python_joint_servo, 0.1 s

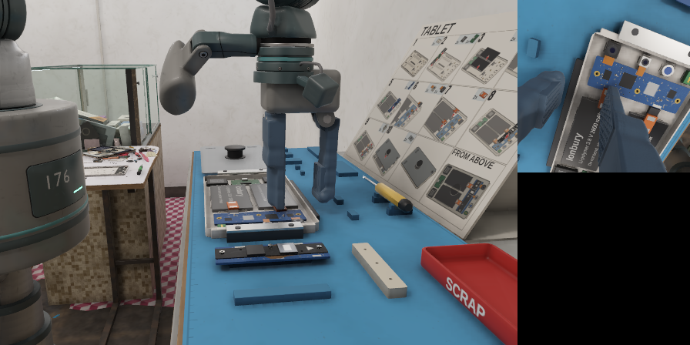R joints 16 44 96 0 40 -129, 594 -162 44, 0 0 -100, -92 -39 0, 40. Torso joints 246. Base. Camera 675 -641 203, -21 94 -26, 98 22 0
arm.servo_j([0.279, 0.772, 1.668, -0.002, 0.702, -2.253])
arm.gripper.move(0.040)
torso.move(0.246)
base.move(0.000, 0.000, 0.000)

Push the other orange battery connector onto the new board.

arm.servo_j([0.281, 0.762, 1.678, -0.001, 0.702, -2.248])
